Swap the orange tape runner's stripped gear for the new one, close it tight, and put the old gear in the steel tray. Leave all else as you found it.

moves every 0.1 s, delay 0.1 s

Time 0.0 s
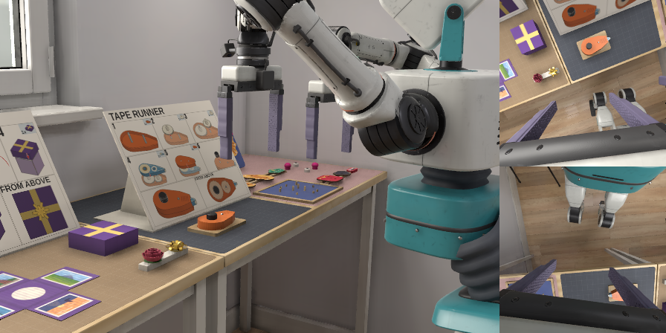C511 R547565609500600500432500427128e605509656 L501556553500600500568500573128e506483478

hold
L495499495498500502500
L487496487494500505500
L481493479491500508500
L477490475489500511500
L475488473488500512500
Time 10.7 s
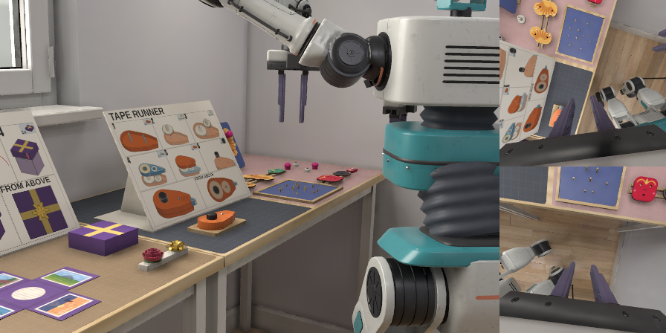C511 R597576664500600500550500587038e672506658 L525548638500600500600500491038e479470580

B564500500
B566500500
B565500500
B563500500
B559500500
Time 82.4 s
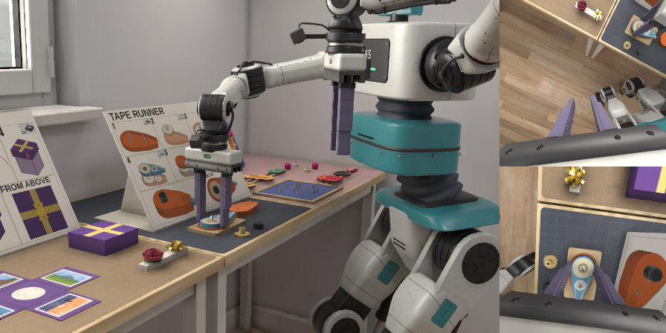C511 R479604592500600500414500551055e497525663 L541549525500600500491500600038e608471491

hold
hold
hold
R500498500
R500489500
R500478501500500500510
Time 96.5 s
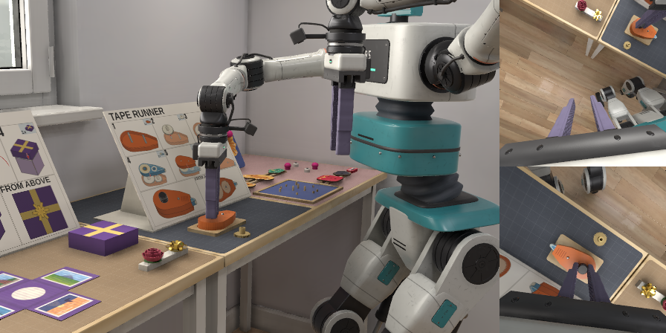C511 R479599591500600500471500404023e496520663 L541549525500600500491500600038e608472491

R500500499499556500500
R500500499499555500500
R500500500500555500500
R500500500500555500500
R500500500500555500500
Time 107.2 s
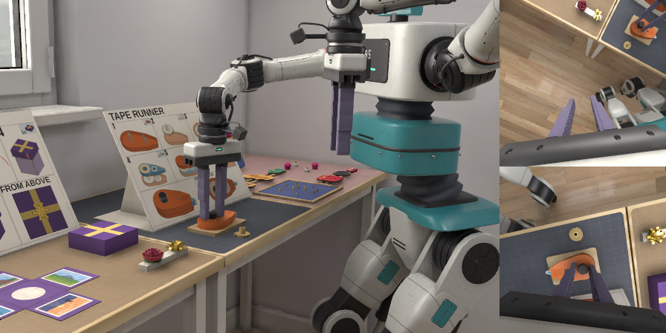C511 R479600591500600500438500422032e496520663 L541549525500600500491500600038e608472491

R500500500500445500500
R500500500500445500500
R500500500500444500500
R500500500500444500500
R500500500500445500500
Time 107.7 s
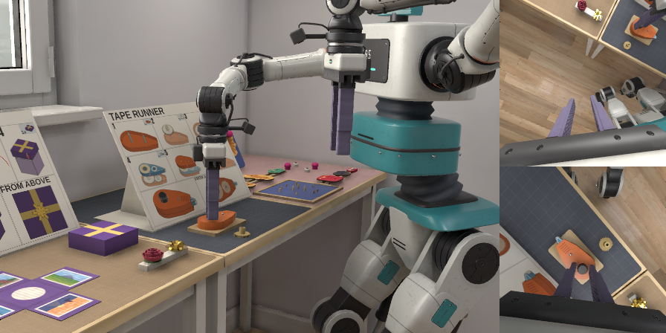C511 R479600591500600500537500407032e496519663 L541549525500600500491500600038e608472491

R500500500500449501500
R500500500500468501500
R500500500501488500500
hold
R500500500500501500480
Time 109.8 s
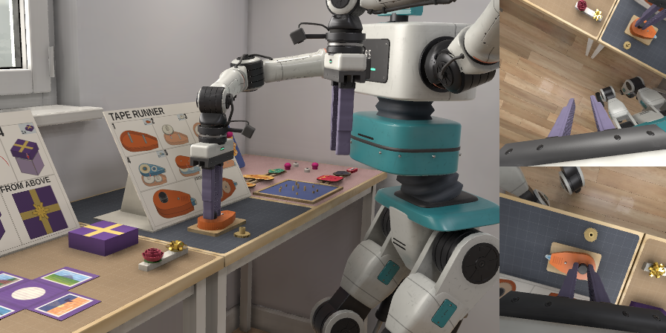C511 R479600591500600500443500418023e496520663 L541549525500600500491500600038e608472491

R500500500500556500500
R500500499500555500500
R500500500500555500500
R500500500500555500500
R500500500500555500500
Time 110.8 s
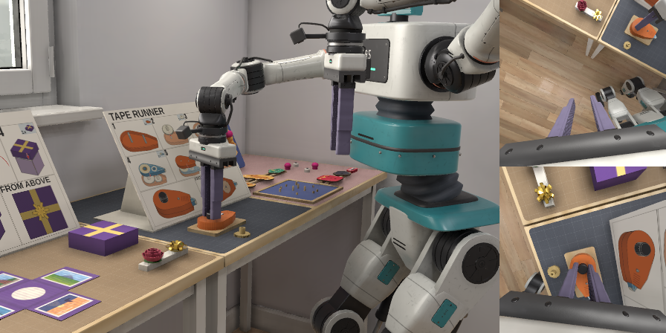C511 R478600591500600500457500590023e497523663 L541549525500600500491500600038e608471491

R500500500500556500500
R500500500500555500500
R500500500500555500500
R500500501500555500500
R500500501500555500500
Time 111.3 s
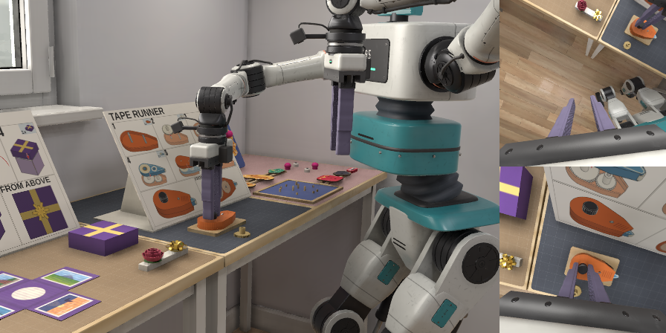C511 R478600591500600500556500583023e497525663 L541549525500600500491500600038e608471491

R500500500500556500500
R501500500500552500510
R501500500500532500500
R500500500500511500500
hold
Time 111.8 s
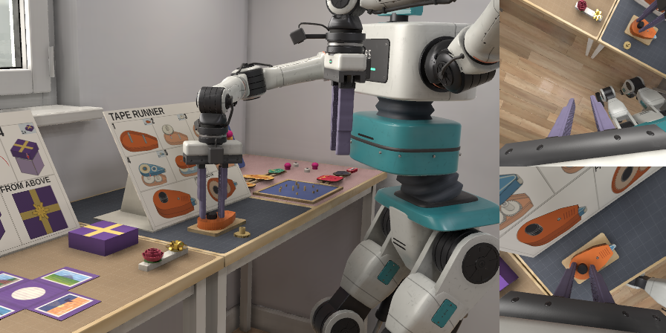C511 R479600591500600500596500526033e497526664 L541549525500600500491500600038e608471491

R500500500500496500500
R500500500500477500500
R500500500500456500500
R500500500500446500500
R500500500500445500500
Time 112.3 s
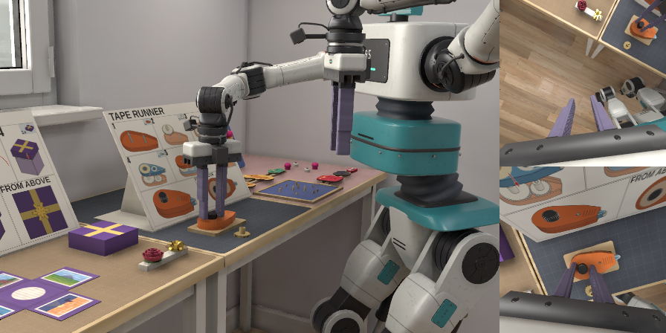C511 R479600591500600500569500573033e497525664 L541549525500600500491500600038e608471491

R500500500500445500500
R500500500500445500500
R500500500500445500500
R500500500500444500500
R500500500500444500500
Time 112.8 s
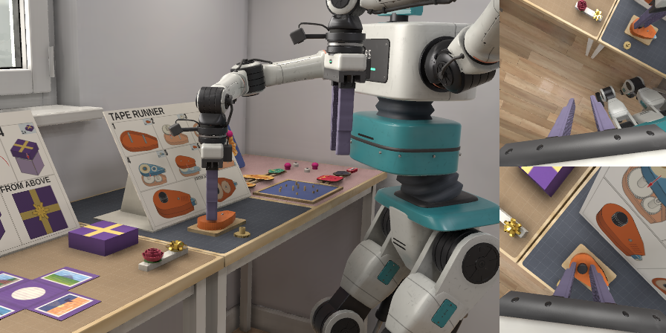C511 R479600591500600500472500596033e497523663 L541549525500600500491500600038e608471491

R500500500500445500500
R500500500500445500500
R500500499500445500500
R500500499500445500500
R500500500500445500500
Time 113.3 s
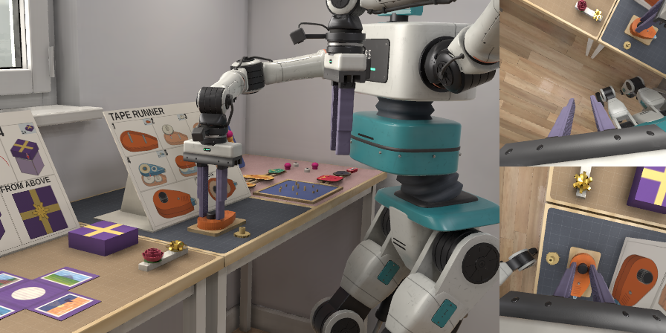C511 R478600591500600500403499525033e497522663 L541549525500600500491500600038e608471491

R500500501500444500500
R500500500500444500500
R500500500500445499500
R500500500500445499500
R500500500500445500500
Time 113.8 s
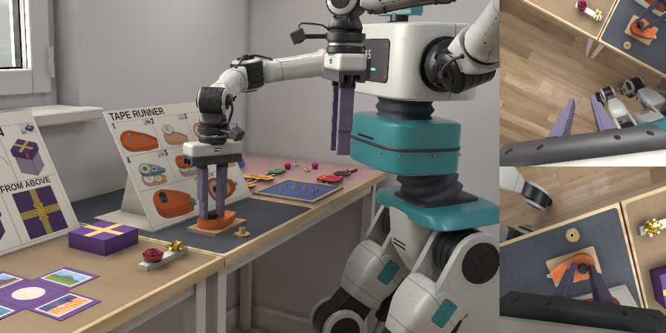C511 R479600591500600500430500428033e496520663 L541549525500600500491500600038e608471491

R500500500500445500500
R500500500500445500500
R500500500500444500500
R500500500500444500500
R500500500500445500500
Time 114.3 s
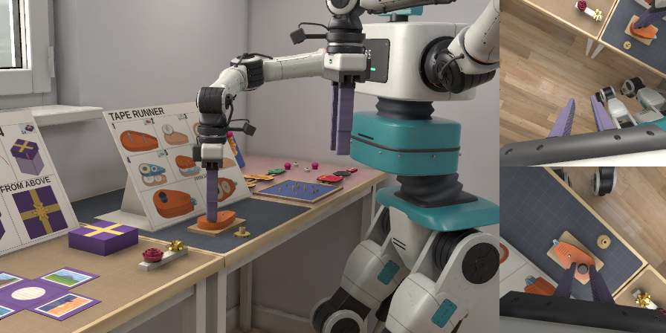C511 R479600591500600500527500404033e496519663 L541549525500600500491500600038e608471491

R500500500500445500500
R500500500500449500479
R500500500500468500500
R500500500500488501500
hold
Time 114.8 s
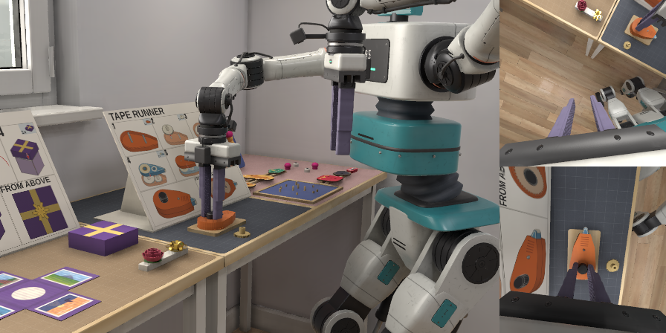C511 R479600591500600500583500444023e496519663 L541549525500600500491500600038e608471491

hold
hold
R500500500500524500500
R500500499500547500500
R500500499500554500500
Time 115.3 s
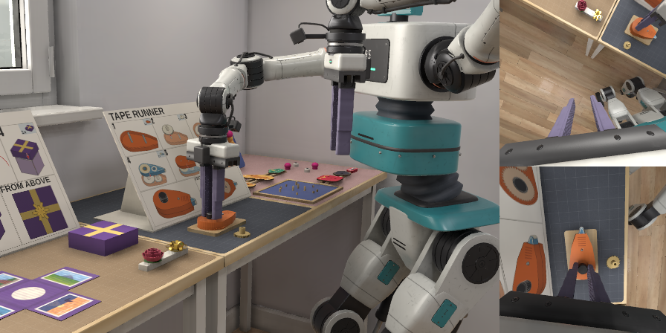C511 R479600591499600500559500419023e496519663 L541549525500600500491500600038e608471491

R500500499500555500500
R500500499500556500500
R500500499499555500500
R500500499499555500500
R500500499499555500500
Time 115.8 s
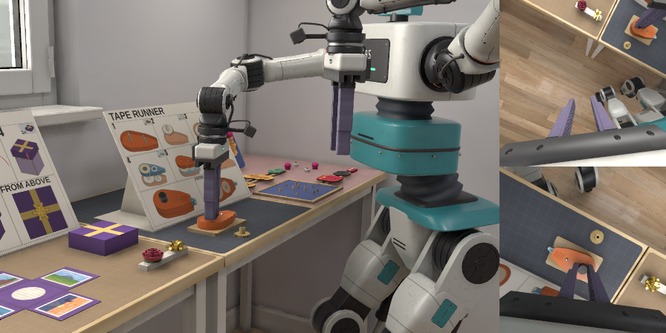C511 R478600591500600500461500408023e496520663 L541549525500600500491500600038e608471491

R500500499500555500500
R500500499500556500500
R500500499499556500500
R500500499499555500500e500500502
R500500499499555500500
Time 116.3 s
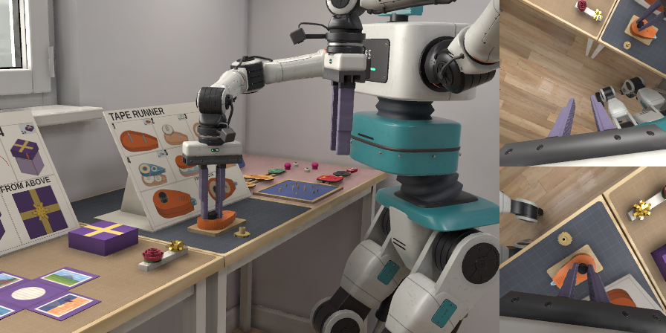C511 R478600591500600500401500488023e497521663 L541549525500600500491500600038e608471491

R500500499500555500500
R499500499499555500500
R499500499499556500500
R499500499499556500500
R499500499500555500500
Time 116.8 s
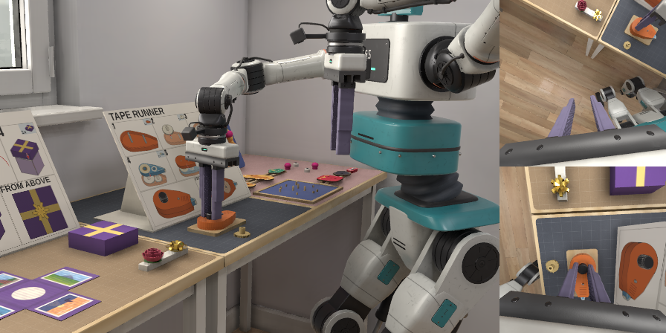C511 R478600591500600500439500580023e497523663 L541549525500600500491500600038e608471491

R499500500500555501500
R499500500499556501500
R499500500499556501500
R500500500500555500500
R500500500500555500500
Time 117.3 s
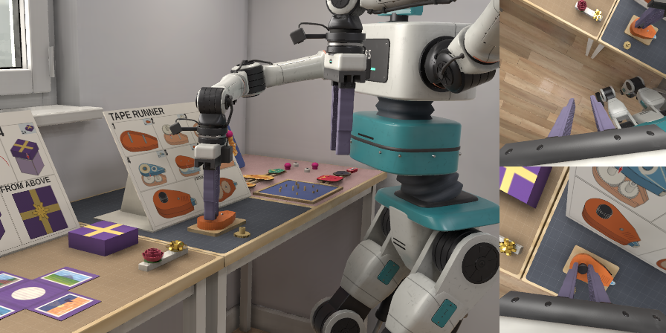C511 R478600591500600500538500593023e497525663 L541549525500600500491500600038e608471491

R500500500500555500500
R500500500500556500500
R500500500500552500510
R500500500500532500500
R500500500500511500500
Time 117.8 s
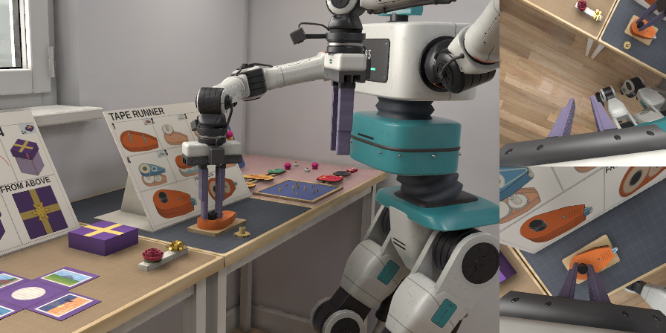C511 R478600591500600500596500528023e498527663 L541549525500600500491500600038e608471491

hold
hold
R500500500500500500500
R500500500500496500500
R500500500500477500500
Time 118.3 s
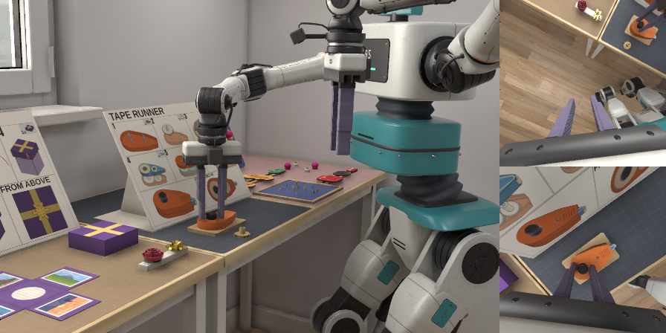C511 R478600591500600500596500529033e498527663 L541549525500600500491500600038e608471491

R500500500500456500500
R500500500500447500500
R500500500500445500500
R500500500500445500500
R500500500500445500500
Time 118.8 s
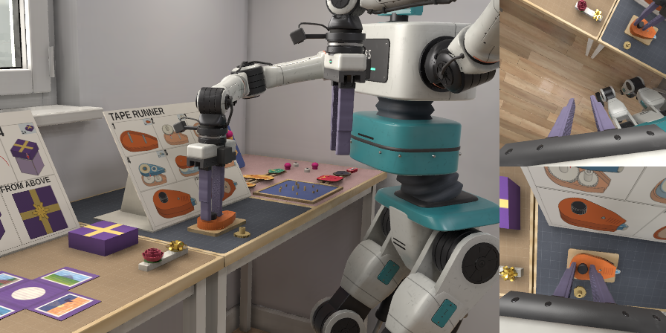C511 R478600591500600500534500594033e497525663 L541549525500600500491500600038e608471491

R500500500500444500500
R500500500500444500500
R500500500500445500500
R500500500500445500500
R500500500500445499500
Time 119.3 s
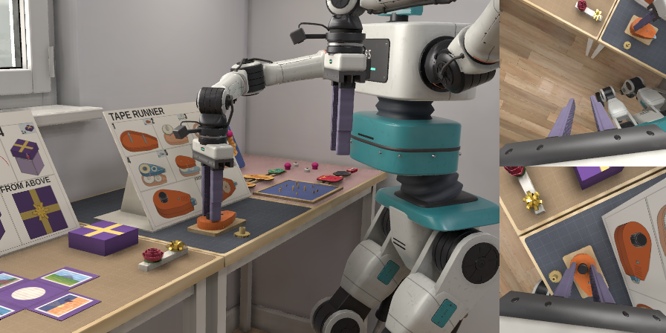C511 R478600591499600500436499576033e497523663 L541549525500600500491500600038e608471491

R500500500500445499500
R500500500500445500500
R500500500500444500500
R500500500500444500500
R500500500500445500500
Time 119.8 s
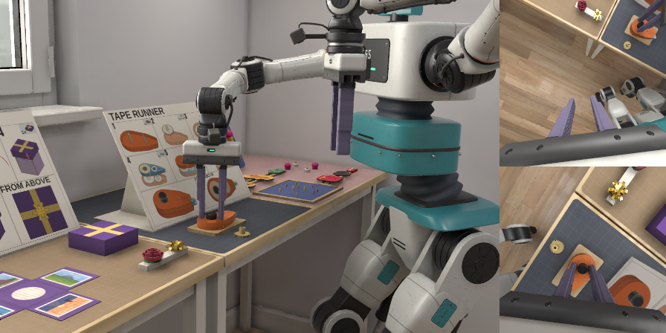C511 R478600591500600500402500483033e497521663 L541549525500600500491500600038e608471491

R500500500500445500500
R500500500500445500500
R500500500500445500500
R500500500500445500500
R500500500500444500500
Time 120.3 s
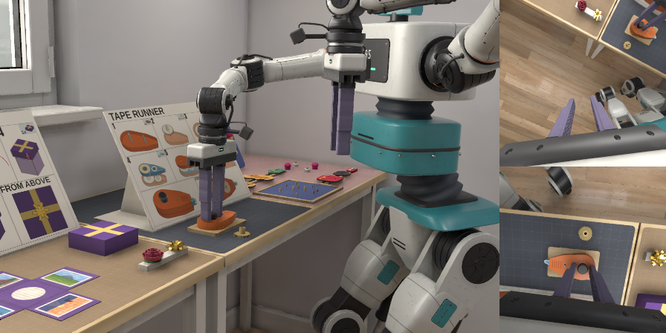C511 R478600591500600500465500406033e496520663 L541549525500600500491500600038e608471491

R500500500501444500500
R500500500501445500500
R500500499500445500500
R500500500500445500500
R500500500500449500479
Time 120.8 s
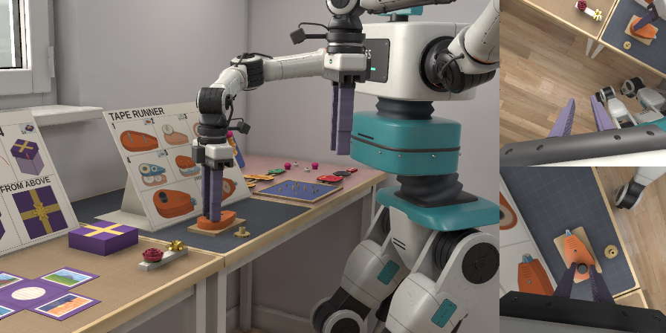C511 R478600591500600500563500423033e496519663 L541549525500600500491500600038e608471491

R500500500500468500500
R500500500500488500500
hold
hold
hold
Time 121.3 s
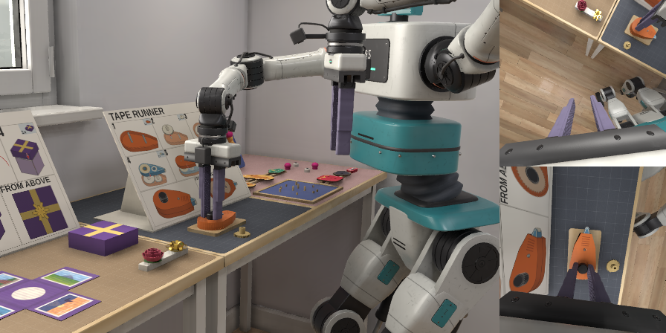C511 R478600591500600500583500444023e496519663 L541549525500600500491500600038e608471491

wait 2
R500501500500508500500
R500501500500518500500
R500501500500534500500
R500501500500549500500
R500501500500556500500
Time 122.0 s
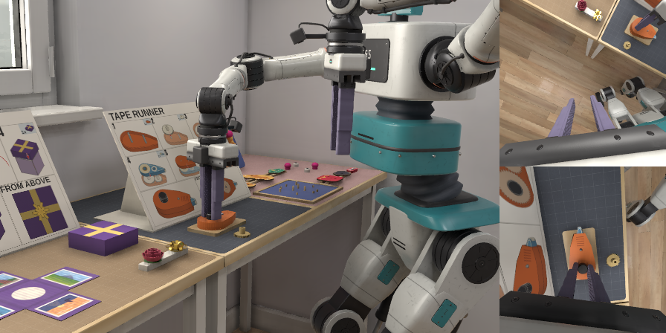C511 R478600591500600500556500417023e496519663 L541549525500600500491500600038e608471491

R500501500500557500500
R500501500500557500500
R500501499500557500500
R500501499500556499500
R500501499500556500500
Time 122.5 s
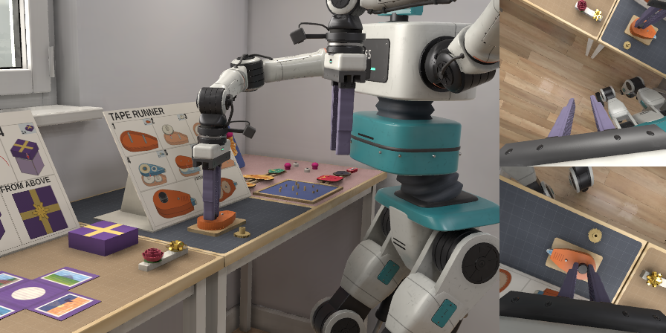C511 R478600591499600500454500411023e496521663 L541549525500600500491500600038e608471491

R500502499500557500500
R500502499499557500500e500501501
R500502499499557500500
R500501499500557500500
R500501499500557500500
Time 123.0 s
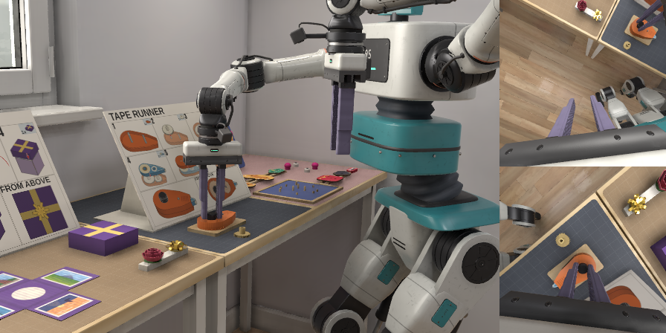C511 R478600591500600500400500497023e497521663 L541549525500600500491500600038e608471491

R500501499499557500500
R500501499499557500500
R500501499500557500500
R499501499500557500500
R499501499499555500500
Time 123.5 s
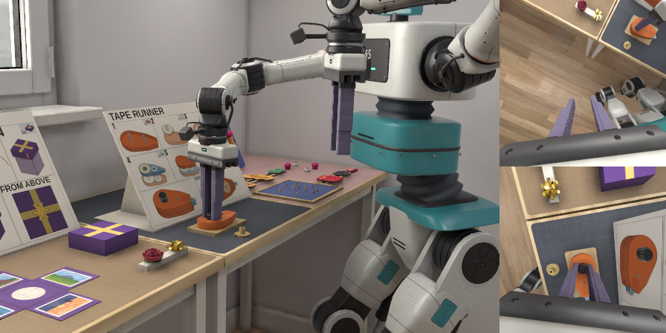C511 R479600591500600501450499586023e497523663 L541549525500600500491500600038e608471491

R499501499499549500500
R499501499500543500500
R499501499500536500500
R500501499500530501500
R500501499500524501500
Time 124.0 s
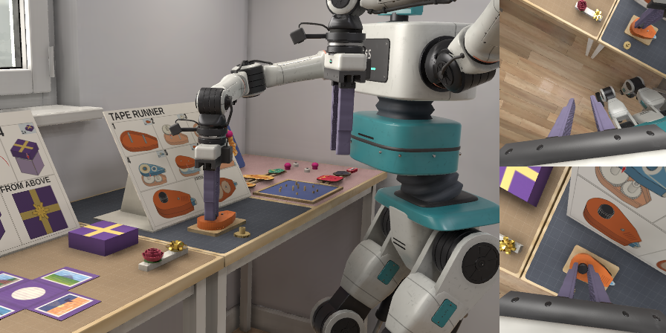C511 R478600591500600501527499596023e497525663 L541549525500600500491500600038e608471491

R500501499499518500500
R500501499499510499500
hold
R500501499500501500500
hold
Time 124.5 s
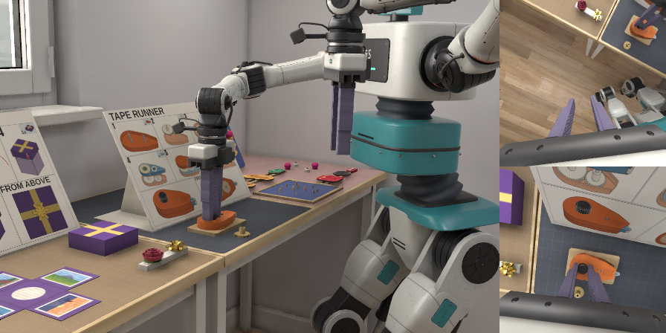C511 R478600591500600500547500588023e497525663 L541549525500600500491500600038e608471491

R500501499500502500500
R500501499500508500500
R500501499500515500500
R500501499500518500500
R500501499499519500500
R500501499499518500500
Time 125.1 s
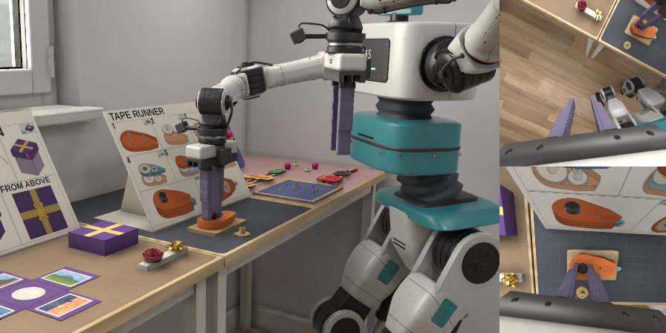C511 R478600591500600501565500576023e497526663 L541549525500600500491500600038e608471491

R500501500500516500500
R499501500500510500500
hold
R499501500500502500500
hold
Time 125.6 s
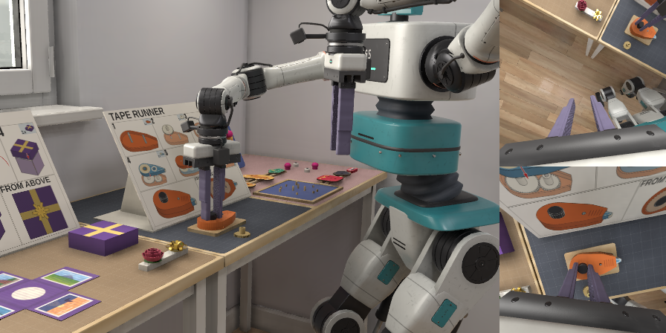C511 R479600591500600500577500563023e497526663 L541549525500600500491500600038e608471491

R499501500500501500515
hold
hold
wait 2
R500500500
R501498500
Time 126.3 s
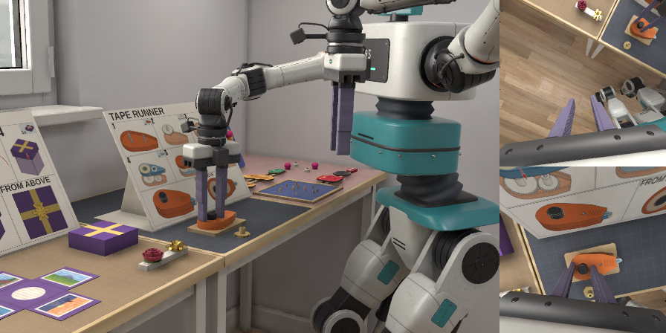C511 R478601591500600500578500563038e497526663 L541549525500600500491500600038e608471491

R501488500
R503478498500496500490
R514480492500483500500
R526488485500470500500
R533496483501464500500
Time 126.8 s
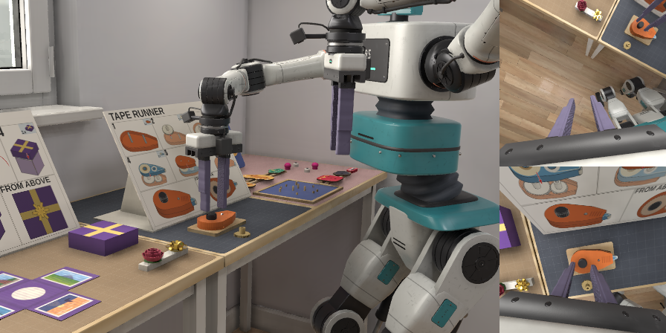C511 R483593588500600500566500575027e497523662 L541549525500600500491500600038e608471491

R533500483500463500500
R526505486500470500500
R518508490500479500500
R510507494500489499500
R503505498
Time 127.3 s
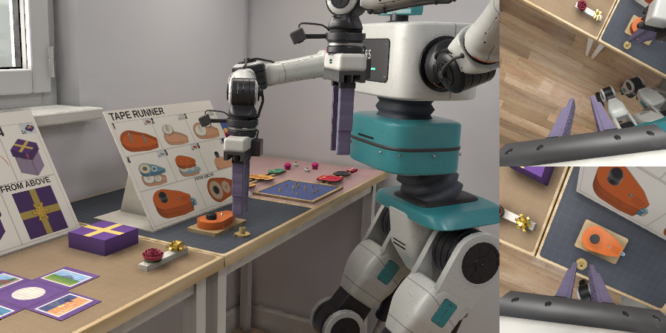C511 R496595581499600500518500598028e498523656 L541549525500600500491500600038e608471491

hold
hold
hold
R500510500
R500520500
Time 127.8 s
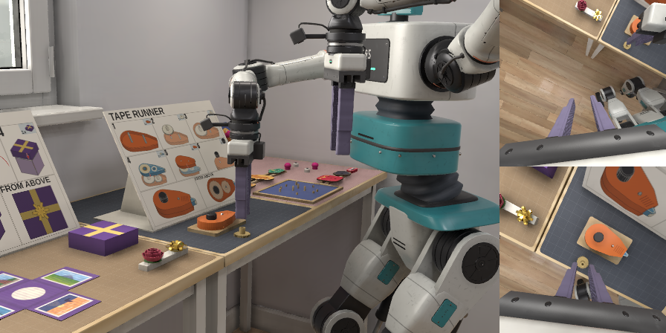C511 R497596581500600500517500599028e499524656 L541549525500600500491500600038e608471491

R500521499
R500515499
R500509500
R500505500
hold
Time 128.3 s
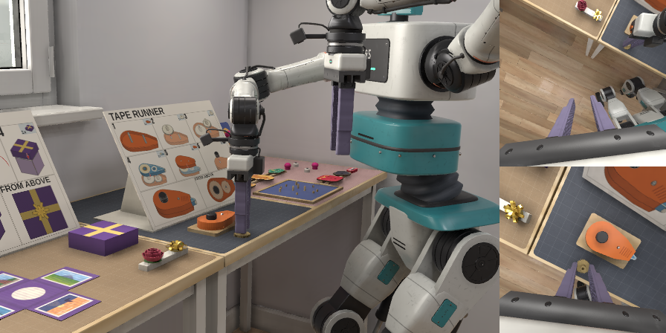C511 R497605581500600500517500599028e500528655 L541549525500600500491500600038e608471491

hold
R500500500500500500472
hold
hold
hold
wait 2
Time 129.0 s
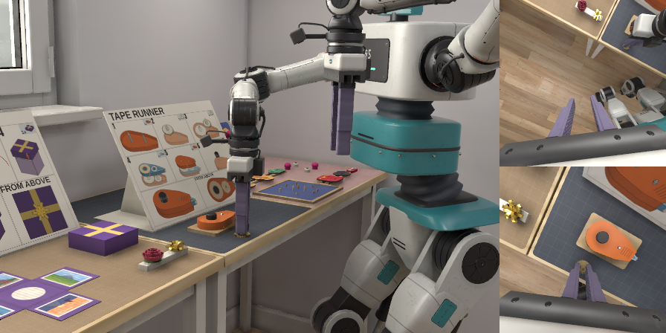C511 R497605581500600500517500599012e500528655 L541549525500600500491500600038e608471491

hold
hold
R500486500
R500472501e495482503
R500464505500499500500
R501464511500497500500
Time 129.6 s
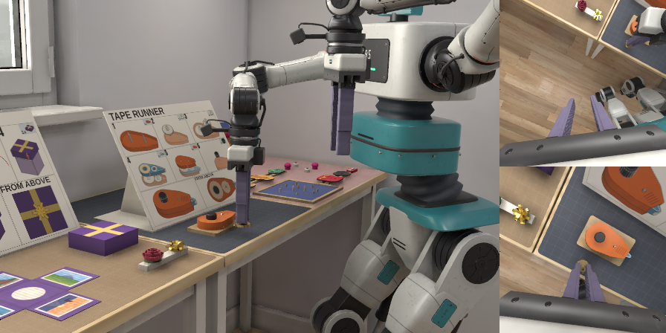C511 R497595581500600500516500599012e498522657 L541549525500600500491500600038e608472491

R502469526500492500500
R504475541501488500500
R505480549501486499500
R505482553501484499500
R505483554501484499500
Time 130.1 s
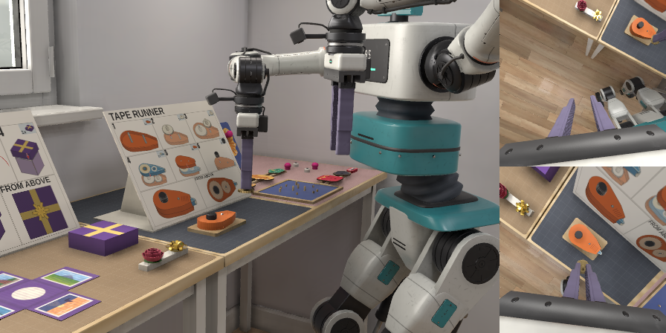C511 R499581603499600499494501600012e495515678 L541549525500600500491500600038e608472491

R505483554501484499500
R505484554501484499500
R505484554501484499500
R505483554501484500500
R504483554501484500500
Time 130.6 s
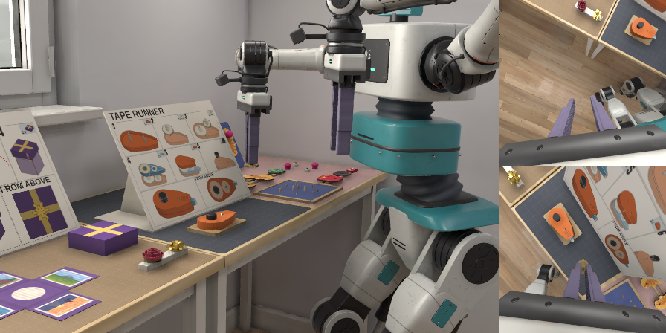C511 R501572632499600499465500594012e502511707 L541549525500600500491500600038e608472491

R504483553501484499500
R505484554501484499500
R504484554501484499500
R502484554501485499500
R496486554501486500500
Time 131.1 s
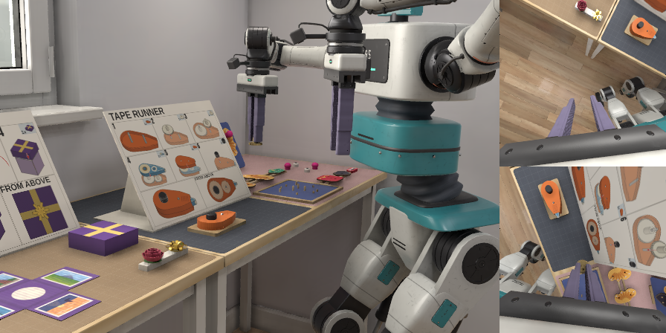C511 R503563661500600499440500580012e521508733 L541549525500600500491500600038e608472491

R491488554501486500500
R484491553501488499500
R478494551501490500500
R472497548501491500500
R468499546501492500500
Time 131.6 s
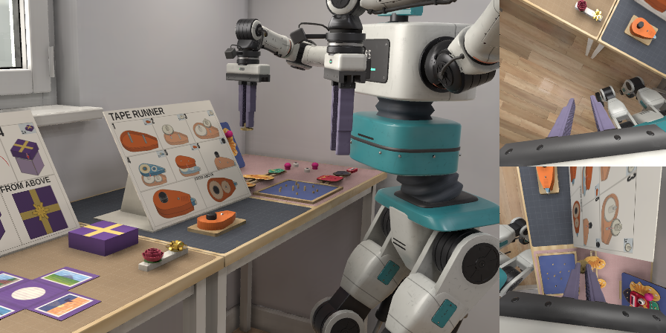C511 R493558689500600499424501565012e540508745 L541549525500600500491500600038e608472491

R464501544501492501500
R461501540501493501500
R457503532501495501500
R452505522501496501500
R449507510501497501500e469498483 Le500500500
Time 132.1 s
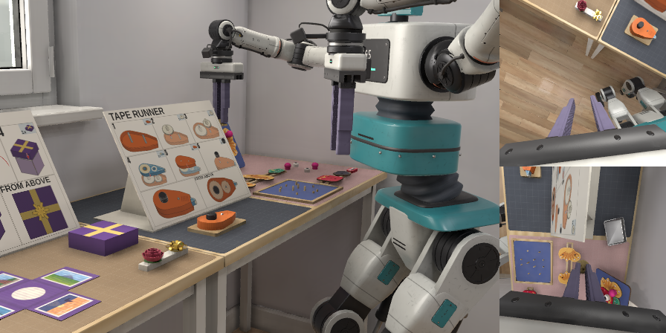C511 R472560708501600499417501556012e535509743 L541549525500600500491500600038e608472491

R449508501501498501500
R449509494
R451513490
R456520490
R464527491
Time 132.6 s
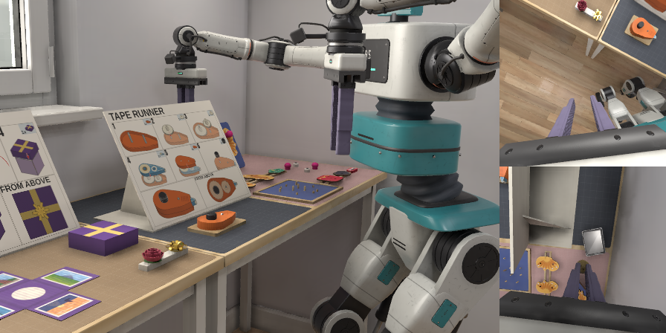C511 R446566706502600500416501554012e516509728 L541549525500600500491500600038e608472491

R476534493
R486540495
R492542496
R495541496
R496537498500500501500
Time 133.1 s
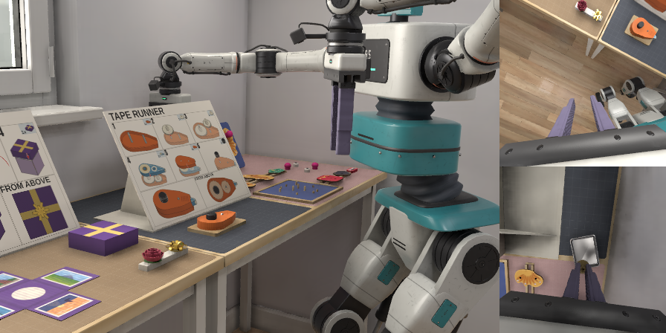C511 R439587704501600500416500554012e511516722 L541549525500600500491500600038e608472491

R497530498
R498519499
R499508499
hold
R500500500
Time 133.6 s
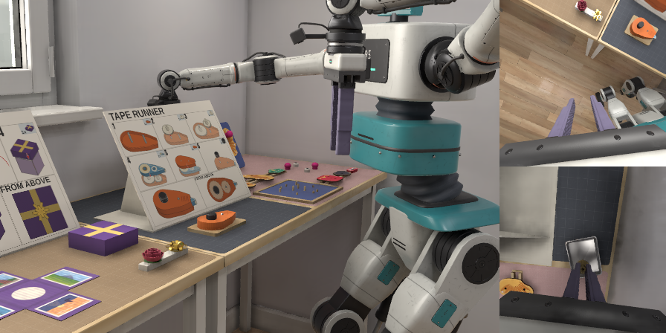C511 R438596703500600500416500554012e510519720 L541549525500600500491500600038e608472491

hold
hold
R500509500
R500518500
R500519499
R500514500
